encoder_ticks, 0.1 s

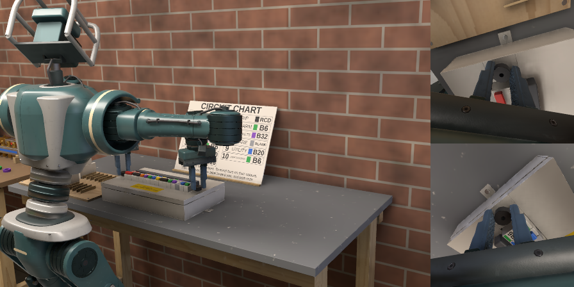R joints 94 80 -102 136 -95 84 -6, 306 -293 80, 0 0 -100, -89 46 0, 24. L joints 98 25 -105 125 -90 76 -19, 309 50 78, 0 0 -100, 88 -47 0, 23. Torso joints 414. Base. Camera -883 -1242 569, 78 58 -23, 59 -81 -3
3121,2954,886,3594,967,3003,1981,24,3165,2331,854,3471,1022,2915,1830,23,414,0,0,2048

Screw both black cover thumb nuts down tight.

3115,2951,892,3595,966,3004,2087,18,3163,2332,856,3468,1022,2917,1730,18,414,0,0,2048
